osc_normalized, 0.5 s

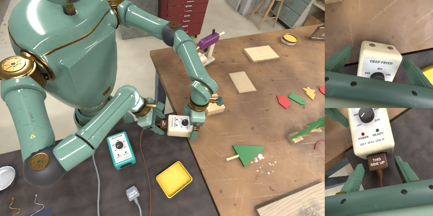R 510 -74 36, 53 24 -81, 40 -92 -1, 66. L 623 -22 40, 6 -13 -99, 40 -90 14, 110. Camera 640 -396 668, -21 52 -83, 89 46 6

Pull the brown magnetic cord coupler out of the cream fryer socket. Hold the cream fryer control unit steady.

[0.010, 0.002, -0.016, 0.000, 0.000, 0.000, 0.53, 0.000, -0.002, -0.018, 0.001, 0.002, 0.014, -0.27]
